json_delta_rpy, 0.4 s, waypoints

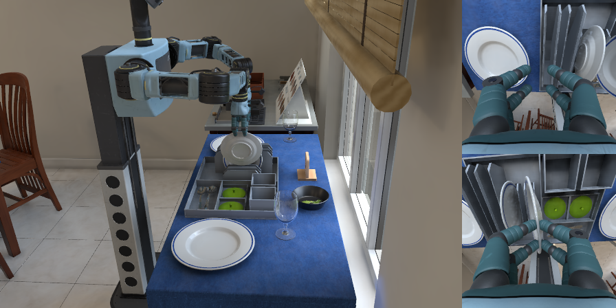R 390 8 999, -1 0 -100, -6 -100 0, 0, tips 19 -9 127, 19 6 127, -19 9 127, -19 -5 127. L 389 220 991, 0 4 -100, 0 -100 -4, 23, tips 19 20 131, 19 -20 131, -19 -20 131, -19 20 131. Base. Camera 523 -1453 1591, -11 90 -42, 99 10 -4

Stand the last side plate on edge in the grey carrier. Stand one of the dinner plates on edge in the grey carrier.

{"right": {"position": {"x": 0.3, "y": 19.2, "z": -24.9}, "rotation": {"roll": -2.6, "pitch": -0.1, "yaw": -0.7}, "thumb": {"thumb_x": 0.5, "thumb_y": 9.8, "thumb_z": -5.0}, "index": {"index_x": -1.0, "index_y": -11.5, "index_z": -5.6}, "middle": {"middle_x": -1.0, "middle_y": -17.3, "middle_z": -9.1}, "ring": {"ring_x": -1.0, "ring_y": 25.7, "ring_z": -20.7}}, "left": {"position": {"x": 0.0, "y": -0.3, "z": 0.1}, "rotation": {"roll": 0.1, "pitch": 0.0, "yaw": 0.0}, "thumb": {"thumb_x": 0.0, "thumb_y": -0.8, "thumb_z": 0.1}, "index": {"index_x": 0.0, "index_y": -0.4, "index_z": 0.1}, "middle": {"middle_x": 0.0, "middle_y": -0.2, "middle_z": 0.1}, "ring": {"ring_x": 0.0, "ring_y": -0.6, "ring_z": 0.1}}}
